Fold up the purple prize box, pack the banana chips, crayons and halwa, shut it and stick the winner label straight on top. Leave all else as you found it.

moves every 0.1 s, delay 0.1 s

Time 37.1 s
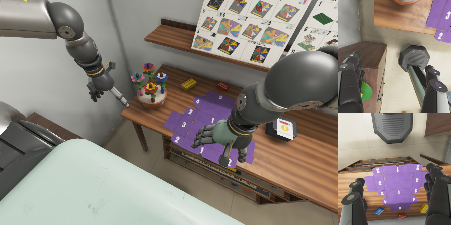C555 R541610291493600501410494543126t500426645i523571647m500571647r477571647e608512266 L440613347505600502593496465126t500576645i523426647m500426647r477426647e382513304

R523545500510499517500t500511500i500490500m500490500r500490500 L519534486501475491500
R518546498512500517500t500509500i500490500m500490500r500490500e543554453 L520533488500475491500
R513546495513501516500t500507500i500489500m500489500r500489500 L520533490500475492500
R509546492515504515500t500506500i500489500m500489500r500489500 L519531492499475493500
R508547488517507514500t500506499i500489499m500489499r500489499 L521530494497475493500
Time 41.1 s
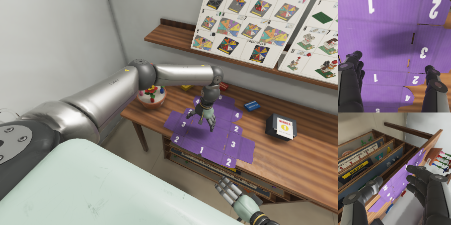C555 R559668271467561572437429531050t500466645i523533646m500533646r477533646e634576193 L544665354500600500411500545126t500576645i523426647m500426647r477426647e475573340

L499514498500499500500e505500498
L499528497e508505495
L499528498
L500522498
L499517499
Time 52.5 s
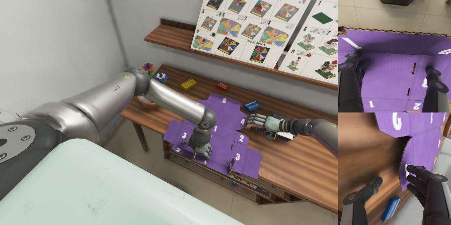C555 R618674352447569549436429531050t500465645i523533647m500533647r477533647e617580259 L536680320509598516410501544126t500576644i523425646m500426647r477426647e470579340

hold
hold
R489499504 Lt500498502
R480499508
R475498509 Lt500497502i500503502
R477497508 Lt500497501
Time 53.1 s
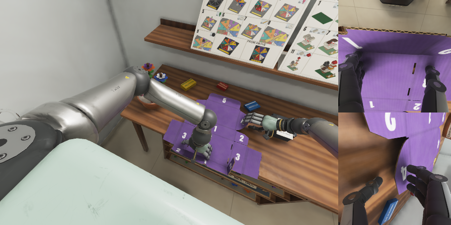C555 R614673354447569549436429531050t500465645i523533647m500533647r477533647e617580259 L536680320509598516410501544126t500576645i523426646m500426647r477426647e470579340

R478495508 Lr500499500
R480495507 L499502500m500500499
R488496504 L500496503497501502500i500503501
R496497501 L502490507495501503500t500497500
L507488514497501503500t500498500i500501500
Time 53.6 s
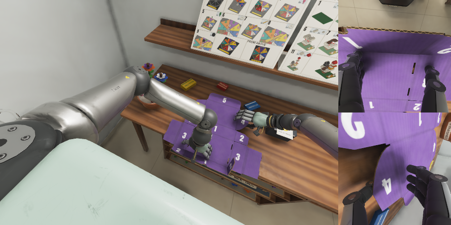C555 R604672358447569549436429531050t500465645i523533647m500533647r477533647e617579259 L536678321507599513410500544126t500575646i523428648m500426646r477425647e470578340

R499498499 L509490519t500501499i500498499m500500501r500501500
L510494522502501499500t500503499
L511498524503501498500
L509504521503501499500
L506509514502501499500
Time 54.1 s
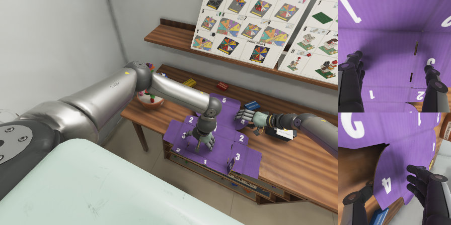C555 R604672358447569549436429531050t500465645i523533647m500533647r477533647e617579259 L541675331506599514411500546126t500575645i523427647m500426647r477426647e472575340

L502514506
L500515502
L498512500501499500500
hold
Li500505502
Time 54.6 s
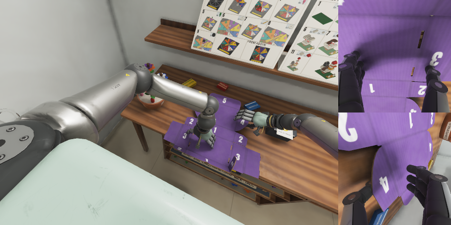C555 R605672358447569549436429531051t500465645i523533647m500533647r477533647e617579260 L544679336510599514412502547126t500576645i523423645m500426647r477426647e472577340

hold
R499499499501499500500t500501501 Li500506503
R497497496503494500500 Lt500499501i500507503
R496496493506488499500
R495495492507485499500t500502500 Lt500498501i500508503
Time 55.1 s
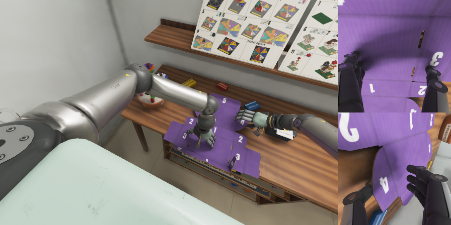C555 R604672358445568548435429527052t500464645i523533647m500533647r477533647e617580260 L544679336510599513412502547126t500577645i523423645m500426647r477426647e472577340

R496495492507485499500
R495495492507485498500 Li500508503
R495496491507485498500t500503499 Li500509504
R495495491507484499500 Lt500497501
R494495491507485499500t500503499 Li500510504
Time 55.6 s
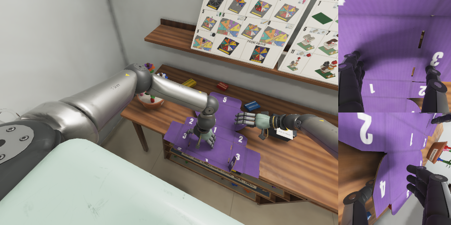C555 R602669353434563540430429497051t500464646i523533647m500533647r477533647e615579263 L544679336510599513412502547126t500577645i523423645m500426647r477426647e472577340

R491493490510487500500 Li500511504
R489492488512489501500 L498509499
R488491486513491501500 Lt500496501i500512504
R487490486514491501500t500504500
R487491486515491499500 Li500513505
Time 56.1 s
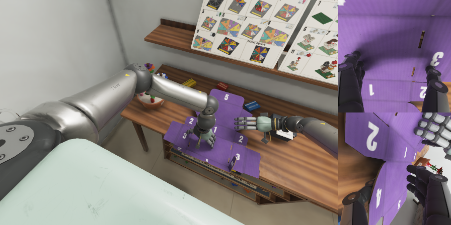C555 R597666347425556535434432468052t500464645i523533647m500533647r477533647e618578260 L544679335510599513412502547126t500577644i523424646m500426647r477426647e472577340

R488492486514492497500t500505500 Lt500495502
R489493486514492496500t500505499 Lt500495503
R489494486514491496500t500506499 Li500514505
R490496486514491496500e507492493 Lt500494503i500515505
R491496485513491495500t500506499e507490494
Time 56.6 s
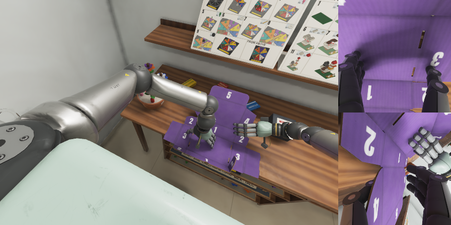C555 R592662340422550537438448441052t500464645i523533647m500533647r477533647e625574251 L544679336510599513412503547126t500577644i523424646m500426647r477426647e471577341

R492496484513491494500 Li500515505
R493496485513491493500
R492497483513491493500 Lt500493503i500516505
R492497481513491494500
R491498477511493495500e509494483
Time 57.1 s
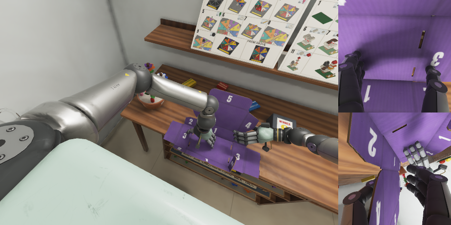C555 R588660332421550537445473421050t500466645i523533647m500533647r477533647e630568246 L544679336510599513412503547126t500577644i523424646m500426647r477426647e471577341

R489499474509494496500e509496480 Li500517506
R488500472505496497500t500504500e509499477 Lt500493503
R489502475501499498500e507502480 Lt500493503i500518506
R501502498498500496500e501500498
R514503522496499492500 Lt500492503i500519506
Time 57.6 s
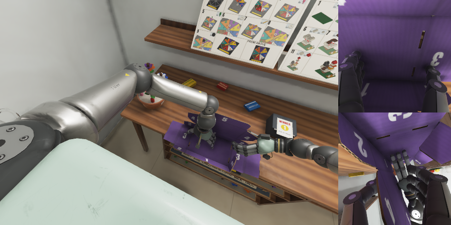C555 R583660319422551537451488414051t500465645i523533647m500533647r477533647e635566236 L544679336510599513412502547126t500576645i523424646m500426647r477426647e472577341

R523508533496499490500
R525515530496500491500t500502500
R526524517496500492500t500501500 Li500520506
R525529507497500492500
R515519501t500499500
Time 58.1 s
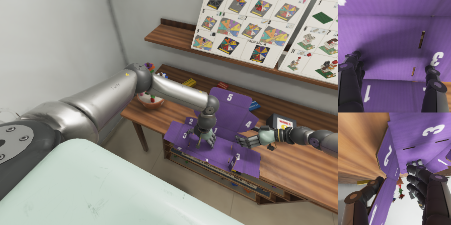C555 R595666331430563532451489414047t500468645i523533647m500533647r477533647e629566248 L544678336510599513412502547126t500576645i523424646m500426647r477426647e472577340

R505506500t500498500
R500500500t500497500 Li500521506
hold
hold
Lt500492502i500521506
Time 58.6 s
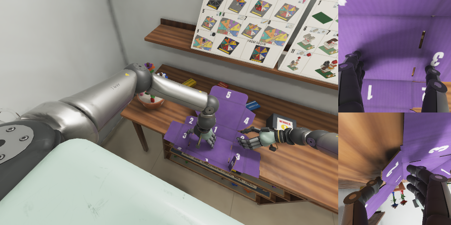C555 R599671331432567532450490414050t500466645i523533647m500533647r477533647e628569250 L544678336510599513412503547126t500576645i523425646m500426647r477426647e472577341

R500500501 Li500522506
hold
Lt500492503
Li500522506
hold
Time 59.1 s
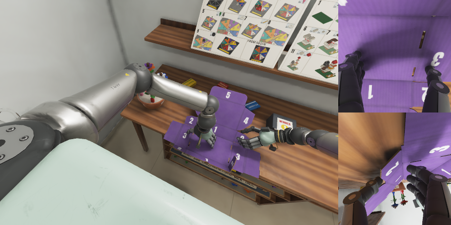C555 R599671332432567532450490414050t500465645i523533647m500533647r477533647e627569250 L544678336510599513412503547126t500576644i523425646m500426647r477426647e472577341

Li500522506
R501501499498498497500t500501500i500499500m500499500r500499500
R503504498494494492500t500505499i500497499m500497499r500497499
R505506497491491489500t500501500i500497500m500497500r500497500 Li500523506
R505507496491490489500t500505499e483494525 Lt500492504
R506506495491490488500t500511497i500494499m500494499r500494499e482497524
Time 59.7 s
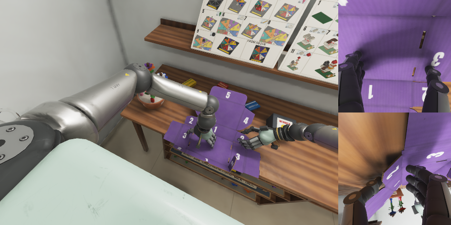C555 R601673331437575521456488411047t500467645i523531646m500531646r477531646e624565257 L544678336510599513412503547126t500576645i523426646m500426647r477426647e472577341

R505505495490491488500t500519495i500490498m500490498r500490498e480497527
R500501491493493490500t500513498i500493499m500493499r500493499e489493514
R493495482498497492500t500495502i500501501m500501501r500501501e510489491
R487488476501500495500t500489504i500505502e523490474
R479483478503501497500t500487503i500504501
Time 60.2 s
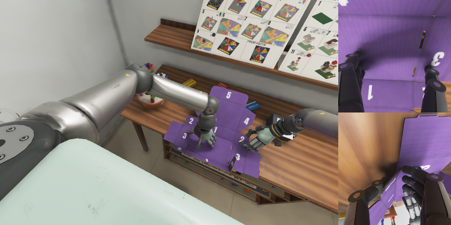C555 R602675324451587503465484407027t500479642i523524646m500524646r477524646e621562262 L545679335510599513412503547126t500575646i523426646m500426647r477426647e472577340

R472482487503501498500t500492502 Lt500493502
R465485499503502499500t500495501m500501500r500501500
R464493510503502499500t500498500 Lt500494502
R467502518503501499500t500501500
R472510523503501499500
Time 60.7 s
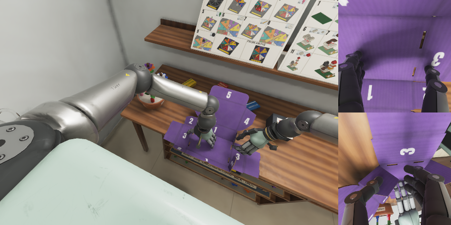C555 R585668322455589511462492408044t500466646i523528647m500528647r477528647e627559255 L545679336510599513412503547126t500575645i523426646m500426647r477426647e472577341

R482517524502502499500t500502500 Lt500494502i500522506
R495506514502501500500t500503499
R509481496501500501500
R521465480500503505500i500501500m500501500r500501500
R527462473499510509500
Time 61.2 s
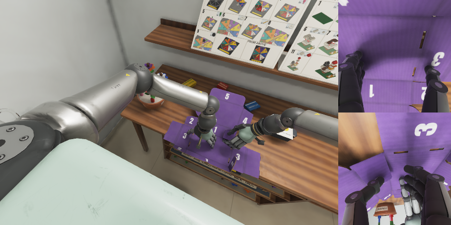C555 R581669328456589514461495408041t500469645i523528647m500528647r477528647e625560256 L545679335510599513412503547126t500575645i523426646m500426647r477426647e472577340

R530469470497516512500m500502500r500502500 Lt500495502
R531478470494520514500i500501500m500501500r500501500e520495451
R529490472492521514500t500499500i500501500m500501500r500501500
R528498475490522513500
R527504475488523513500i500502500m500501500r500501500
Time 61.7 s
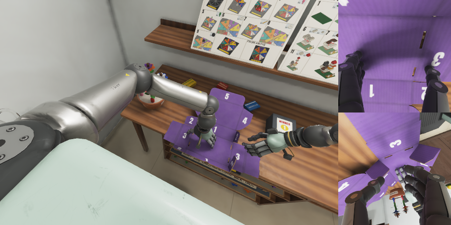C555 R596655313443579523438478425042t500469645i523529647m500529647r477529647e637556231 L544679336510599513412503547126t500575645i523426647m500426647r477426647e472577341

R527506476488523513500t500499500
R527507474488523513500t500498500m500502500r500502500
R523507474488522512500
R519510472488522513500i500501500
R514514469488522515500m500501500r500501500 Lt500496502
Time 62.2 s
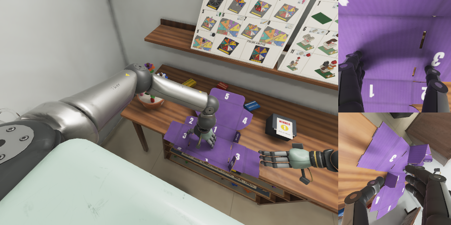C555 R611657299437571533422448465045t500468645i523531647m500531647r477531647e639560214 L544679336510599513412503547126t500575645i523426647m500426647r477426647e472577341

R510516466489521516500t500498500i500502500m500501500r500501500
R506517464489520516500 Li500521507
R505518463488521516500i500502500m500502500r500502500
R504518463488521516500
R503514471491516512500 Li500521506
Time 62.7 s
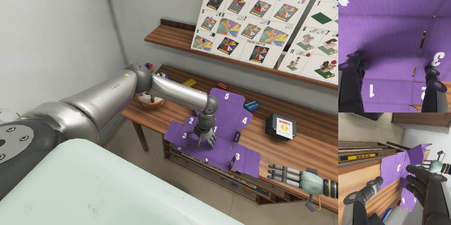C555 R616666281434560545437423509048t500466645i523532647m500532647r477532647e638565198 L544679336510599513412503547126t500575645i523427647m500426647r477426647e471577341

R501506487496508506500
R499501498
Li500520505
hold
R497506498502501501500t500501500i500499500m500499500r500499500
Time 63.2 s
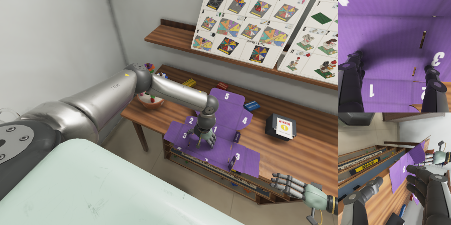C555 R617670273434556550448418524049t500466645i523533647m500533647r477533647e637566192 L544679336510599513412503547126t500575645i523427647m500426647r477426647e472577341

R494518494504504504500t500504500i500498500m500498500r500498500 Li500520505
R494532493505505507500t500501500i500499500m500499500r500499500 Lt500497501
R497542497505502509500t500503500i500499500m500499500r500499500 Li500520505
R496547501505500510500t500499500i500499500m500499500r500499500
R492547505505500509500 Li500519505
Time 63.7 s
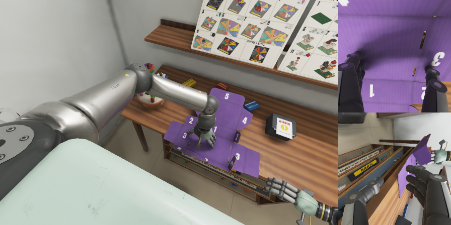C555 R615682272431546556458412521046t500468645i523532647m500532647r477532647e634578197 L545679336510599513412503547126t500575645i523427647m500426647r477426647e472577341

R484536509503501506500t500499500
R476519515
R478499518500500500500
R486478514499497500500
R494465512497495498500
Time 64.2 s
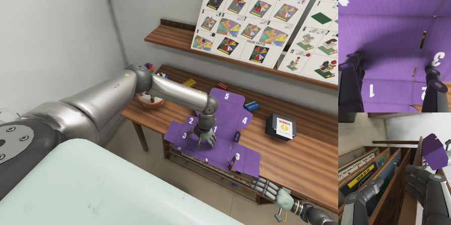C555 R607696277427536558467407516046t500467645i523531647m500531647r477531647e626597205 L545679336510599513412503547126t500576645i523427647m500426647r477426647e472577341

R497461512494494494500e523455504 Li500518505
R497460516492493492500e520453507
R496463520491493491500r500501500e515460511
R493465524491493491500e511467516
R490467527491493492500
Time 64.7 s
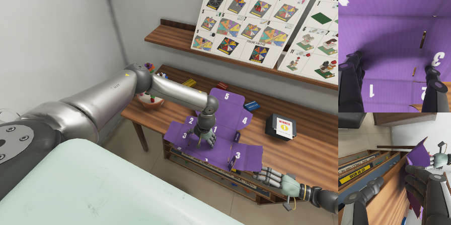C555 R605677285426550546455413522045t500467645i523531647m500530647r477530647e636575207 L544679336510599513412503547126t500575645i523427647m500426647r477426647e472577341

R489469530493494492500
R484474530494495492500
R480478530496497493500i500501500
R478483529497499494500
R476489527498500495500 Lt500497501
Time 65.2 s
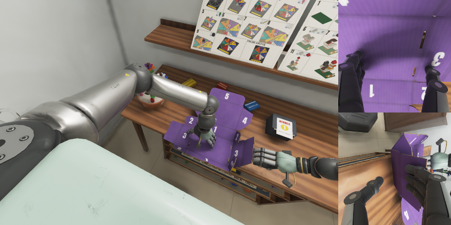C555 R598662299431565532441424527046t500467645i523530647m500530647r477531647e639564216 L544679336510599513412503547126t500575645i523426647m500426647r477426647e472577341

R474492524498500495500 Li500517505
R471495522498500495500
R467499519497500494500e495500525
R483501508498500497500e497499514
R514499493501500502500i500501500m500501500e502497492
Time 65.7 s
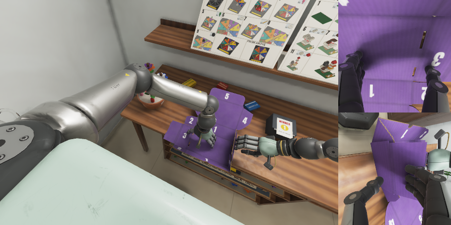C555 R584659312438573529434432531046t500467645i523530646m500530646r477531646e637564228 L544679336510599513412503547126t500575645i523426647m500426647r477426647e472577341

R539499482502501504500
R545502479502500504500 Lt500498502
R543507480502500503500
R542511482501500502500
R540513482
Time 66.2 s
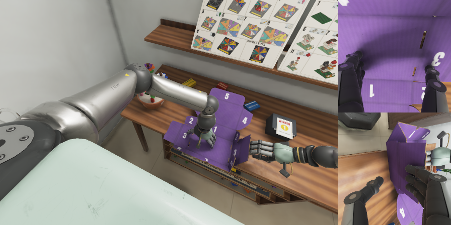C555 R600660304434569531437427529046t500467645i523531646m500531646r477531646e638563220 L544679336510599513412503547126t500576645i523427647m500426647r477426647e471577341

R540515482
R530502486499500496500t500498500i500503500m500502500r500503500 L495502500t500498500i500516505
R508476496497501491500e504478488 L496486498503498503500e508489501
R491460503496502486500t500497500i500503500m500504500r500504500e505470484 L494473496502498501500t500499499i500507502m500501500r500501500
R483457505496503485500t500496500i500503500m500504500r500504500e503475485 L492468492500499498500t500501499i500496498
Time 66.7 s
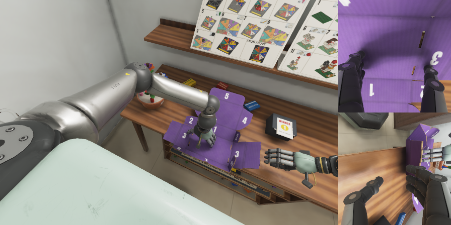C555 R616659296440574530433433531049t500466645i523533646m500532646r477533646e639556213 L543675335508599515411501545126t500573646i523439651m500426647r477426647e471573341

R477465508496502485500e501480498 L487472490497499496500t500500499i500491496m500503500r500503500
R471478514495501485500t500495500i500505500m500504500r500504500 L483480490495499494500t500497501i500494498r500502501
R464488519495500485500t500497500i500503500r500502500 L482484491493500492500t500500499i500496498m500500499r500501500
R459494522494500486500t500495500i500505500m500505500r500505500 L480486491493500491500t500498500i500499499m500502500r500502500
R457495522495501486500t500497500i500502500m500503500r500502500 L480485490493500491500t500494502i500502500m500503501r500504501
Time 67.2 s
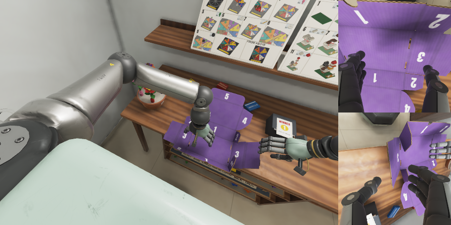C555 R604647303462589525419455537058t500461645i523537646m500537646r477537646e639550217 L537663330517598508411512544125t500572646i523431648m500429647r477429647e458570346

R456495521495501486500t500495500i500505500m500505500r500505500e485489558 L480485489493500491500t500500499i500500499m500501500r500500499
R457499520495500486500t500497500i500502500m500502500r500502500 L480485488493500491500t500497499i500503499m500503499r500502499
R458506520495500487500t500495500i500505500m500505500r500505500 L480485489493500492500i500504499m500503499r500503499
R461515518495500489500t500498500i500502500m500502500r500502500 L480485490493500492500t500497499i500505500m500504500r500504500
R463522517496500490500t500495500i500505500m500505500r500505500 L480485489493501491500t500497500m500504500r500505500
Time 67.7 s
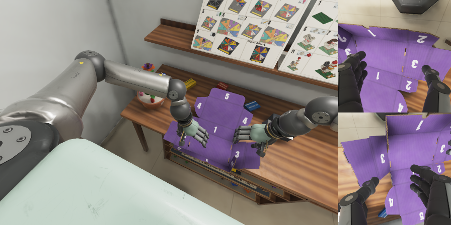C555 R581647315489598515410483541069t500456645i523542646m500543646r477542646e628546254 L527654324534594495415533541117t500568645i523435646m500434647r477433647e429569344

R466527515496500491500t500498500i500502500m500502500r500502500 L481486488493501491500t500497500i500504500m500505500r500505500
R467529514496500492500t500495500i500505500m500505500r500505500e457516548 L481486488493500491500t500497500
R475530510498500493500t500495500i500504500m500504500r500504500e462516537 L483491490493500492500t500497500i500504500m500504500r500504500
R487531504t500496500i500504500r500504500 L486501492494501493500t500497500
R498531500 L490508492495501494500t500497500i500503500m500503500r500503500
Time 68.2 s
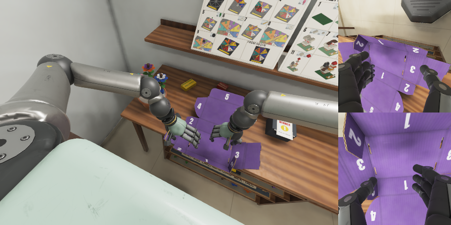C555 R567662322503600508409500542078t500452645i523547646m500547647r477547647e611553273 L518649319548586484421550536107t500564645i523440646m500439647r477439647e412568338

R503531499 L492510492496501494500t500497500i500502500
R502528499 L492510493496501493500t500496500i500503500m500503500r500503500
R500522499500500500500 L490510493496501493500
R499518499 L489510493496501494500t500493501i500505501m500504501r500504501
R500516498 L490511493495501494500t500501499i500502500m500501500r500501500
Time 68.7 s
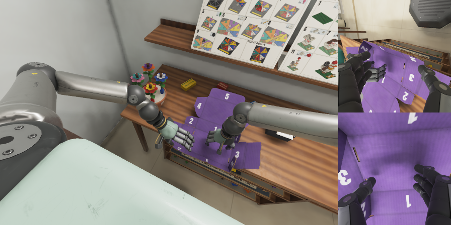C555 R566677323504600508409500542081t500450645i523549646m500549647r477549647e607563275 L512653315557578476429562533099t500560645i523443646m500443647r477443647e400570331

R501511498 L493508494496501495500t500498499m500501500r500501500
R502510498 L498503497499500498500t500495500i500503500m500503500r500503500
L501500500t500500499i500499500m500501500r500501500
Ri500503502 Lt500498500i500501500m500501500r500501500
Rt500499500i500503503 Lt500501500i500499500m500499500r500499500
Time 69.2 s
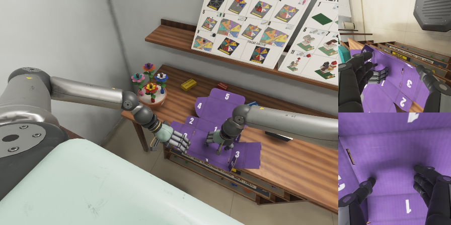C555 R566680324502600508409499542081t500450645i523547645m500549647r477549647e608566276 L510657314562573472434568531092t500556645i523446647m500446647r477446647e397572328

Ri500504503 Li500499500
hold
Ri500505503 L502499499
Rt500499501
Ri500506503 L502500500
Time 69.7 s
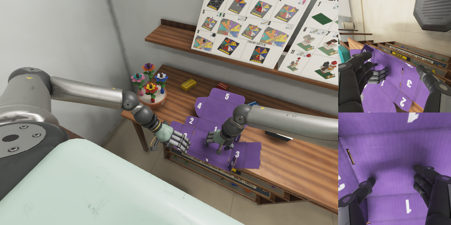C555 R566679324501600508409498542081t500449645i523547646m500549647r477549647e608565276 L510656314562573472434568531094t500557645i523445647m500445647r477445647e397572329

R502510497
Ri500507502
Ri500508501 L500501499t500498500i500501500m500501500r500501500
L500507495499500498500m500500499r500500499
Ri500508501 L500514492498500496500t500492500i500504500m500503500r500503500
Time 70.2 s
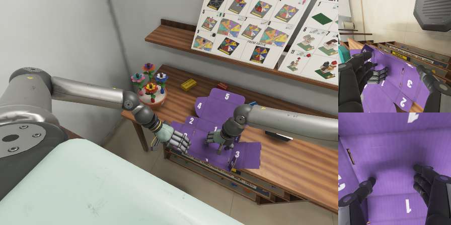C555 R566679324501600508409498542081t500450645i523547647m500549647r477549647e608565276 L510657314562573472434568531093t500556645i523445647m500445647r477445647e397572329

Ri500509501 L500517492498500496500t500497500i500502500m500502500r500502500
Rt500498500 L502516495498500496500t500497500i500505500m500505500r500505500
L506514499t500499500i500505500m500505500r500505500
Ri500510500 L510512502499500499500t500498500m500505500r500505500
L512511505i500505500m500505500r500505500
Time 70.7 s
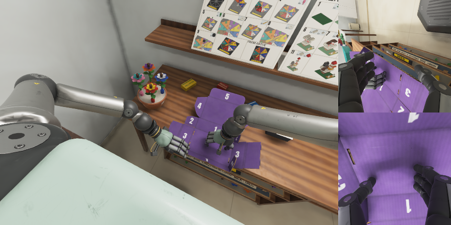C555 R566679324501600508409498542081t500450645i523547647m500549647r477549647e608565276 L511665311566568469438573529084t500552645i523450647m500450647r477450647e398577328

L512509507500500499500t500496500i500505500m500505500r500505500
Rt500497499i500510500 L512502512t500493500i500505500m500505500r500505500e512502508
Re494503504 L513495518501499501500t500495500i500505500m500505500r500505500
Rt500496500i500511501 L518488521501499502500t500501500i500501500m500501500r500501500
Rt500496500 L524484520501500503500t500494500i500504500m500504500r500504500
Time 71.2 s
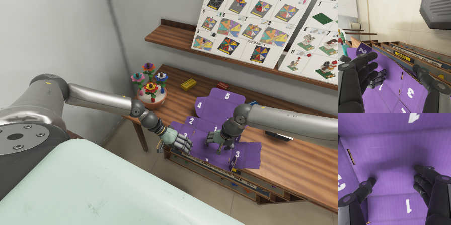C555 R566679324502600508409498542080t500450645i523548646m500549647r477549647e608565276 L518667317567568469439574528073t500547645i523457647m500457647r477457647e405579331

L532484511501500503500t500483498i500508499m500508499r500508499
Ri500511501 L536488498502500503500t500471495i500514498m500514498r500514498
L534496484502500503500t500477496i500510499m500510499r500510499
Ri500512501 L530504476502500503500t500505501i500496501m500496501r500496501
L521512471501500503500t500516502
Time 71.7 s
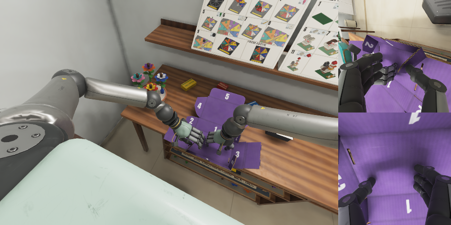C555 R566679324501600508409498541081t500450645i523548646m500549647r477549647e608565276 L534661319563572471435570530043t500528643i523468645m500468645r477468645e418580337

L512513473501500502500t500512503i500499501m500499501r500499501e518511501
Ri500512501 L501502487t500510501i500499500m500499500r500499500
L494488502t500506501
Rt500496501 L492482509i500499500m500499500r500499500
L491481511501502500500t500501500i500502500m500502500r500502500
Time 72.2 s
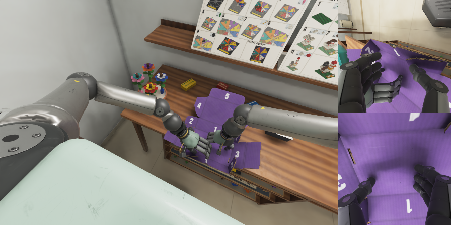C555 R566679324501600508409498541081t500450645i523549646m500549647r477549647e607564276 L538663310561574472433567531061t500542645i523464647m500463647r477463647e424583338

L487482518507508500500t500497500i500502500
L482485524513516499500i500504500m500504500r500504500
Rt500497500i500513500 L481489529516520498500t500495500
L482495529515520499500t500495500i500503500m500503500r500503500
L484502529513521501500t500495500
